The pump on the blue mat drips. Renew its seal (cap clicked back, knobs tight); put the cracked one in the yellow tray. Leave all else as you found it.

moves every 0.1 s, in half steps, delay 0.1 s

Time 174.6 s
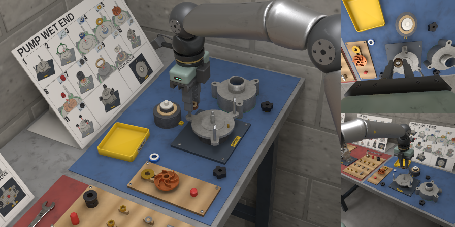C539 R492684486500600500549500587026e557607422

R391508494500500500500
R393512495
R394520493
R400534494
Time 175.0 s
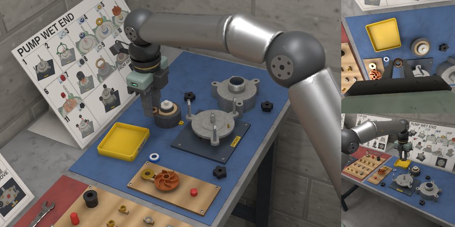C539 R468686485500600500549500587026e541618429

R410548497
R437556497
R465554498
R487532500
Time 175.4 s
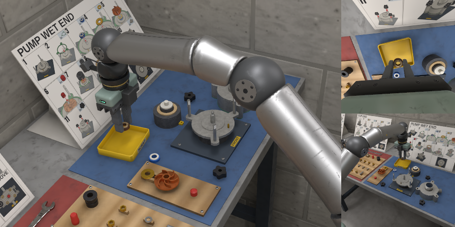C539 R451697484501600500549500587026e526632433

R497512501
hold
hold
R500518500
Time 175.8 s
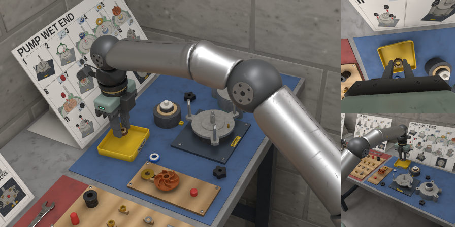C539 R450700484500600500549500587026e525634433

R500536500
R500542500
R501534498e504508511
R500522500e504506509
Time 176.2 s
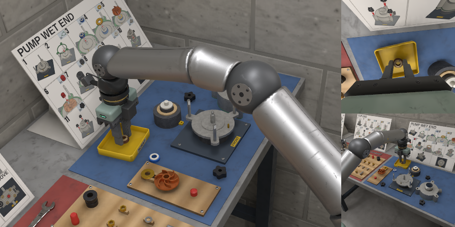C539 R450707484500600500549500587026e524635434

R500510500
R500504500
hold
hold
R500500500500500500513
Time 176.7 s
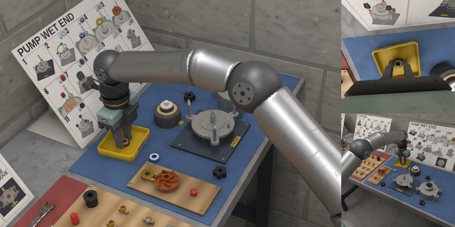C539 R450709484500600500549500587026e525635435

hold
hold
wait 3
R500474500
R503452499500504500503
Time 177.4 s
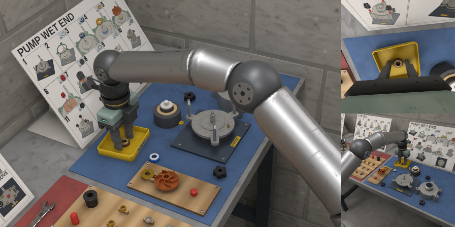C539 R450709484500600500549500587039e525635435

R517456488500524500500
R532474476500548500500
R547486465500566500500
R556494456498576499500
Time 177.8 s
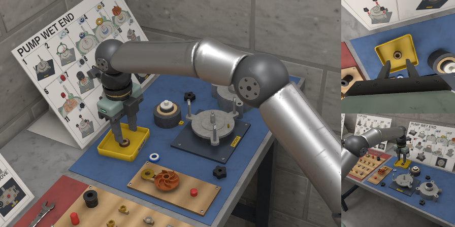C539 R454701481500600500565500576042e528629431

R559502454498580499500
R557510459500580500500
R540522469500568500500
R525530481498552499500
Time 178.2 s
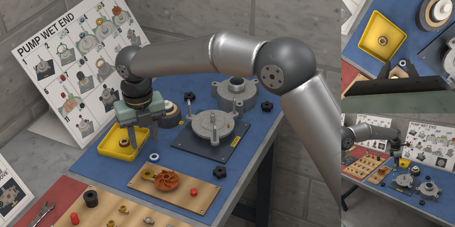C539 R466702472500600500597500526042e536615421

R511522492498530499500
hold
hold
hold
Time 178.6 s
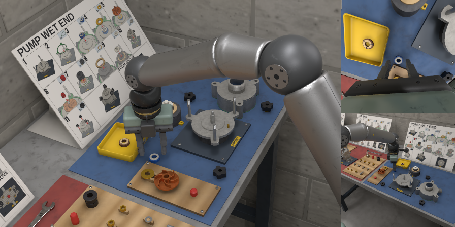C539 R469706469500600500600500501042e537614419

R502516501
R501530503
R499524502
R500510500
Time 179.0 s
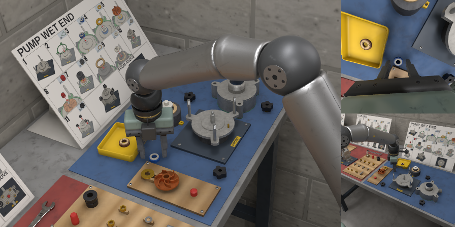C539 R470709469500600500600500501042e536615420

hold
hold
R500500500502500501460
R500500500502500501460
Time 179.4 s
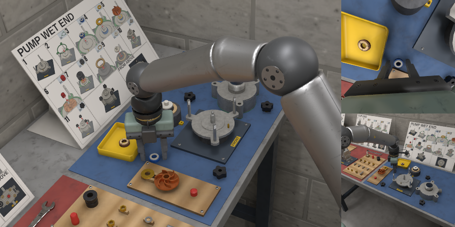C539 R470710469500600500600500501042e536615420

R500500500501500498466
hold
hold
hold
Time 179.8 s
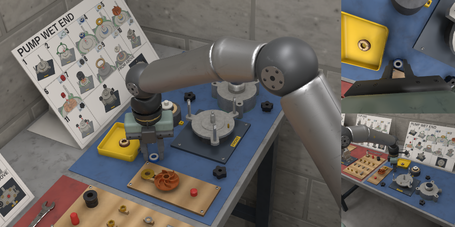C539 R470711469501600500600499501026e536615420

R500486500499500502500
R502468501499496502500
R509440505500478500500
R518420509500456500500
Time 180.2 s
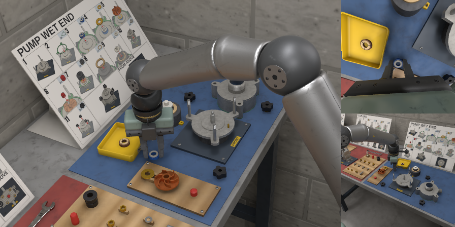C539 R470707469500600500600500502026e537614419

R540418518500446500500
R562434529498444499500
R576454536498442499500e556478504
R586470539500442500500e556480504
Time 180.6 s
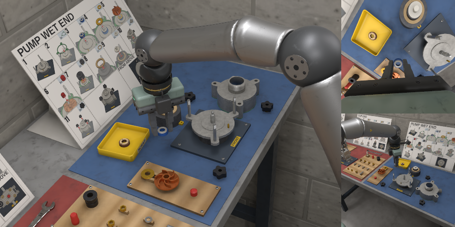C539 R478691473500600500592500539026e546609418

R591484541500442500500e553484502
R589496541501444498500
R582502537501450498500
R567504532500458500500
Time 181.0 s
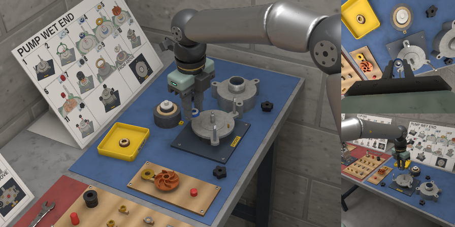C539 R498686482500600500566500575026e558605418

R537504519500474500500
R511502505
hold
hold
